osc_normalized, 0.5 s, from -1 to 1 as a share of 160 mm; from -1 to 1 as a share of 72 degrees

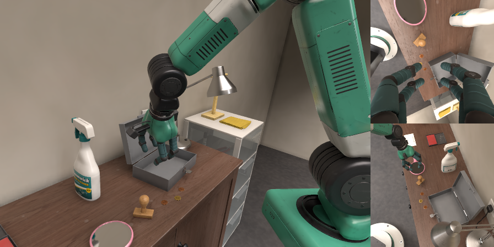R 435 -240 233, 2 -41 -91, 59 -73 34, 37, tips 18 -28 146, 18 25 146, -18 25 146, -18 -25 146. Camera 472 326 534, -18 -92 -34, -98 16 10

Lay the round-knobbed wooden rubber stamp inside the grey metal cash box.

[0.163, 0.072, -0.597, 0.038, 0.243, 0.421, 0.44, 0.000, 0.033, 0.007, 0.000, 0.043, 0.010, 0.000, 0.043, 0.010, 0.000, -0.038, 0.010]
